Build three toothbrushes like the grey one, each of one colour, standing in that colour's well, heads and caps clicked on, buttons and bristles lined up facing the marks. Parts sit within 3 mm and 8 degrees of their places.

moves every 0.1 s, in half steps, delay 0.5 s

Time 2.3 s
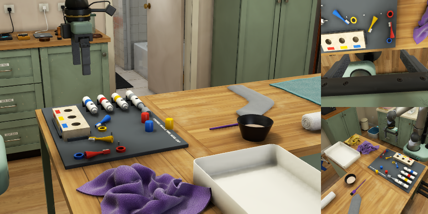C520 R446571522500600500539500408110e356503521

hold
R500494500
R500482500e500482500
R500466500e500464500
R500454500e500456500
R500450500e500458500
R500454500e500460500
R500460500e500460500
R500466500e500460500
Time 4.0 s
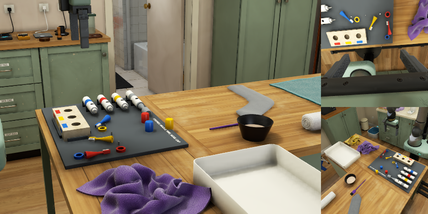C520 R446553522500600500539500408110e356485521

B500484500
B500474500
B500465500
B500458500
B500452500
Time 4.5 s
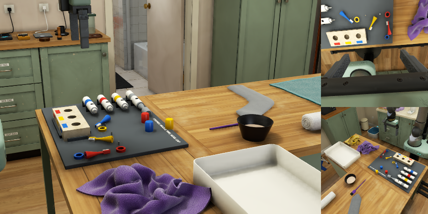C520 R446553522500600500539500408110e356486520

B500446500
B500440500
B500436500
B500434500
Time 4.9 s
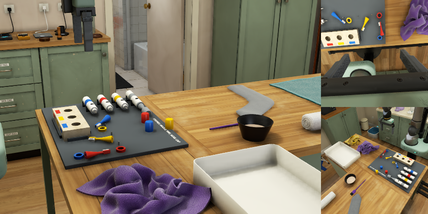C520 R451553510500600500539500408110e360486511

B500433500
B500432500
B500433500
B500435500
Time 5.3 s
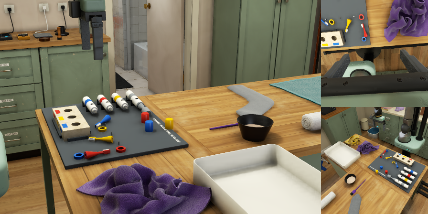C520 R461553487500600500539500408110e369486489

B500439500
B500444500
B500449500
B500455500
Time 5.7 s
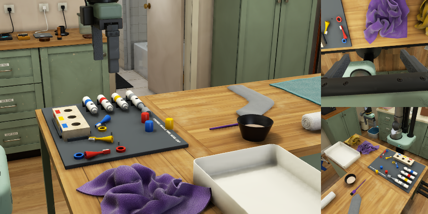C520 R473553459500600500539500408110e381486461

B500463500
B500471500
B500480500
B500489500
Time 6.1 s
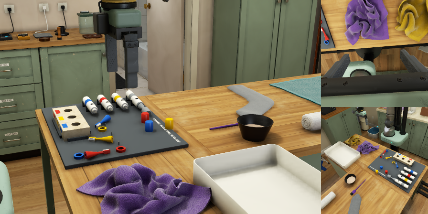C520 R483553435500600500539500408110e392486436

hold
hold
hold
hold
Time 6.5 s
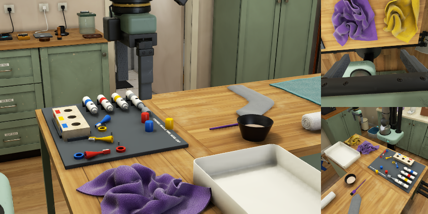C520 R489553420500600500539500408110e398486420

hold
R497502516500504502500
R492506534498512506500
R484512561495520512500
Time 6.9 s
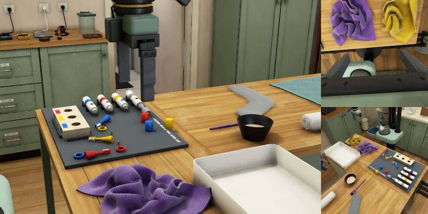C520 R489553419500600500539500408110e399486417

R479516585495526516500
R478520597497530516500
R476522601497532518460
R474524603499532518460
R476526605501532518460
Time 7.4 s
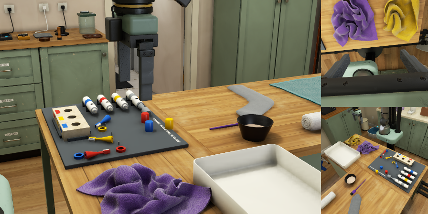C520 R489554423498600499535500406110e400486418

R476528605501532518471
R478530605501530518500
R478530603503530516500
R478530603505530516500
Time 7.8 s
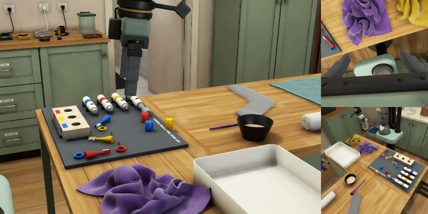C520 R483558443485599498513500401098e406486420

R478530605505530516500
R478532605507532516500
R478532605509532517500
R480532603509530515500
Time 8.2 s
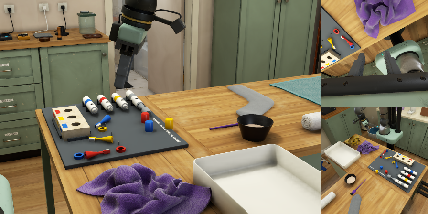C520 R478564466472596502489499401041e417487423

R482534605509530515500
R480534605509530515500
R482534605511532513500
R484534605511532511500
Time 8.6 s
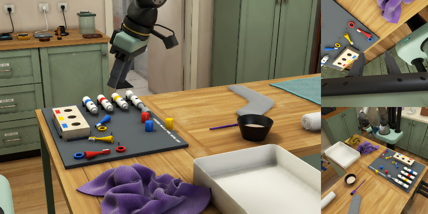C520 R472571489461591513466499406041e427490429

R484536603513532511500
R484536605513532511500
R486536603515532511500
R486538605515532511500
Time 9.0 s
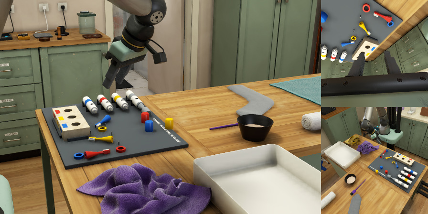C520 R467579513455585528446499416041e436494436

R488538603516532509500
R488538603516532507500
R488540599516530505500
R488542599516526505500e538546540
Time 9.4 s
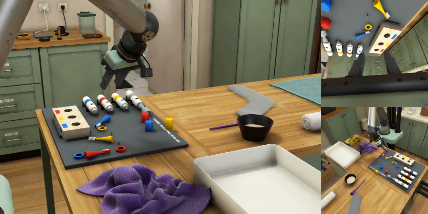C520 R463586536456578545428499431041e442498444

R488544597510518503500e533554554
R489546593
R485550591
R489552582
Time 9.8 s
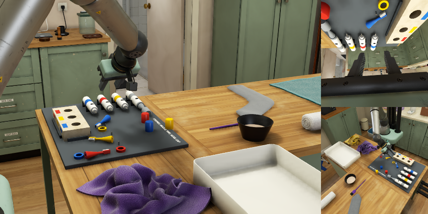C520 R459595559463569563413499450041e448505454

R495544558
R498532532
R501516514
hold
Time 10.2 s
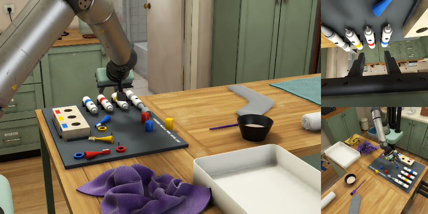C520 R455604581469563571408499461041e453517466

hold
hold
R502510500
R500522498
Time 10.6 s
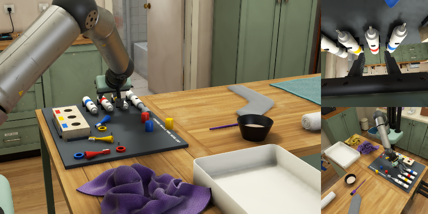C520 R452614594469563571408499461041e453527478

R500532498
R500536500502500498500
R502532500
R500524500
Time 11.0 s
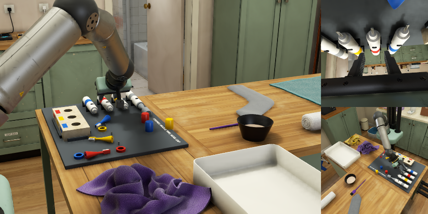C520 R453615594470563572408500462041e454528478

R500512500
hold
hold
R500500500500500500460
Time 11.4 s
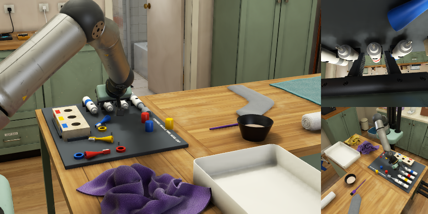C520 R453622594470563572408500462041e457532479

hold
hold
hold
R502500500500500500500
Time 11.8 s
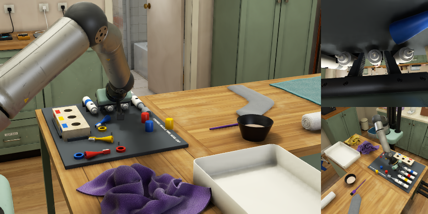C520 R453624594471563572408501462041e458534480

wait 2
R504486500
R504470500498500500500
R502460498490492495500
R494460496482482493500
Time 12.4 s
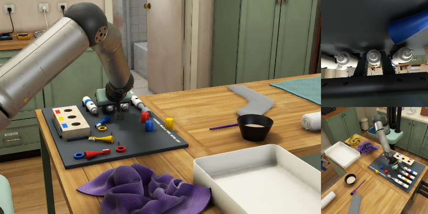C520 R452624594470563572408500461026e458534480

R492462494478476491500
R492464492479474489500
R490464491479474487500
R491464489481476485500
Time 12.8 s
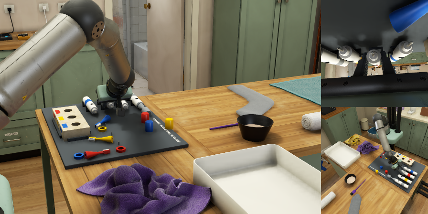C520 R453620594470564571408500460026e456532479

R489466487481476483500
R489466487481474483500
R487468487481474483500
R485470485483474483500
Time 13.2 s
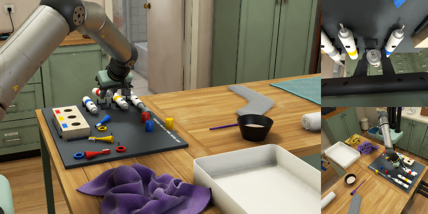C520 R452612592464577553417500444026e445527485

R483468485485474481500
R483470485485476481500
R483472483485474479500
R481474483485474479500
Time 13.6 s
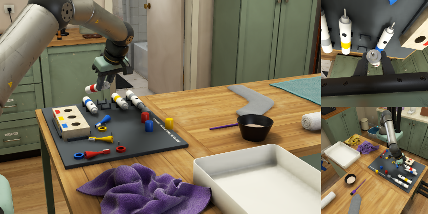C520 R449604590466588534430500429026e437527488

R479472483487474479500
R479476485489474477500
R479478483491476477500
R479478483491474477500
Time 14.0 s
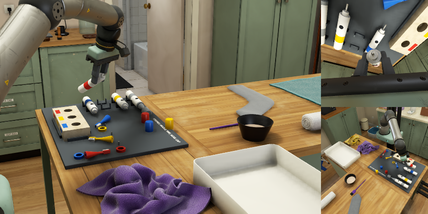C520 R445597585477596515447501415026e429527492

R479478483491474475500
R477482485493476476500
R475484485495474476500
R477486485495474476500
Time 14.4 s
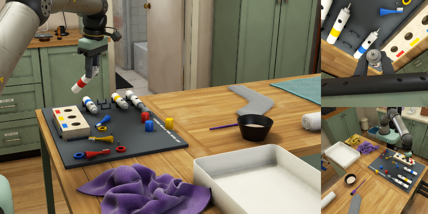C520 R440592582492600504465501406026e422525492

R477490485497474476500
R475492487497474476500
R475494487500476474500
R477500489501476474500
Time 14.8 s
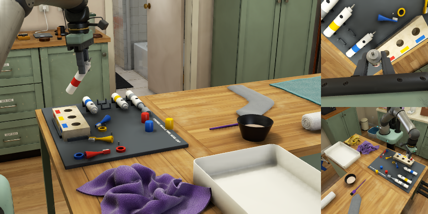C520 R436588578508600499482501402026e415521491

R479504489501474476500
R481508489503474476500
R482514493505474476500
R484518495505474476500
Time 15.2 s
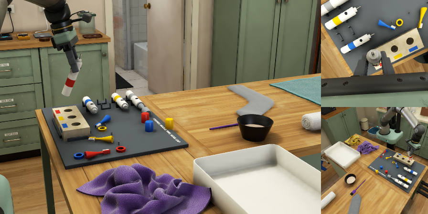C520 R431586575527596501502500400026e406515487

R492522498507476476500
R496524500507478478500
R498518502505484484500
R498512502505488490500
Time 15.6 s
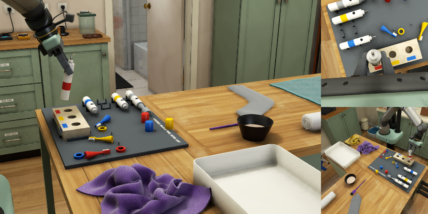C520 R426587573544589510522501402026e398510481

R498506500
hold
hold
hold
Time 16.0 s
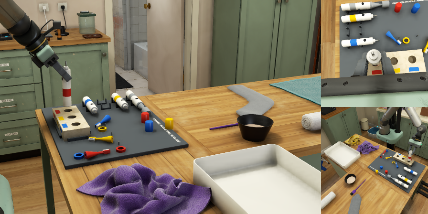C520 R425592572556580524539500408026e392507477

R500506500498500500500
R500512500
R498516500
R498520498
R500524500
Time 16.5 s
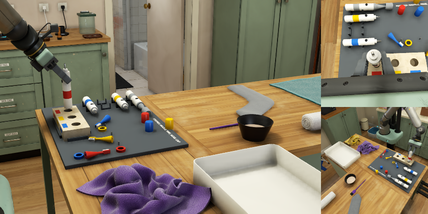C520 R424593573557578527542501409026e390507476

R500526500
R500522500
R500516500
R500508500
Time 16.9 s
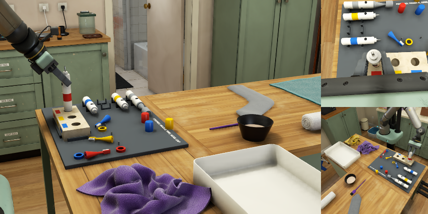C520 R424596572557578526542500409026e390508477

hold
hold
R500500500500500500515
hold
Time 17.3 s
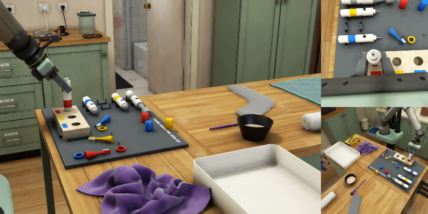C520 R424602573557578526542500409026e389509479

hold
hold
R496494498
R486482493
R479466481498498504500
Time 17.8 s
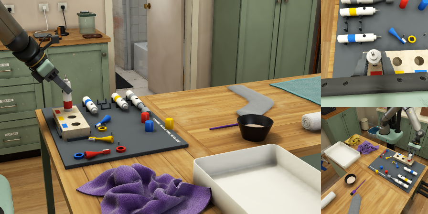C520 R424602572557578526542500409028e388510479

R476450465495494510500
R497452446493490516500
R528472428489488519500
R555492421489488519500
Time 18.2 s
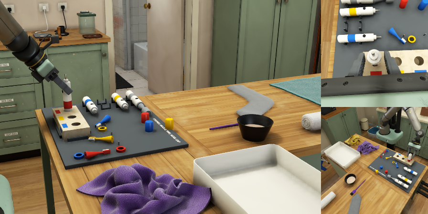C520 R424602572557578526542500409041e388509479

R567502424489488519500
R568510426489488519500
R570518428489488519500
R572520428487488517497
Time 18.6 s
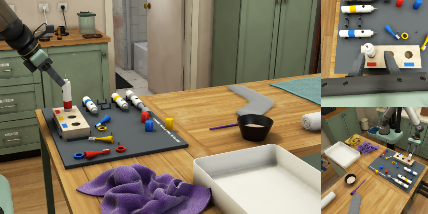C520 R421592565550582526546500411041e392501469

R572524430487488515500
R572528434487490515500
R572532434487490517500
R572538436487488517500
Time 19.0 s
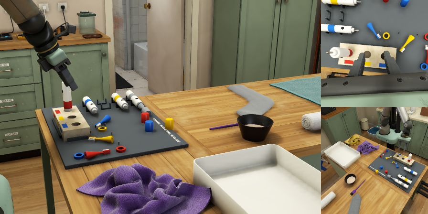C520 R434592548535591523555500416041e404494456

R570544436485488515500
R565552442485488515500
R557560449485488515500
R540558460487488513500
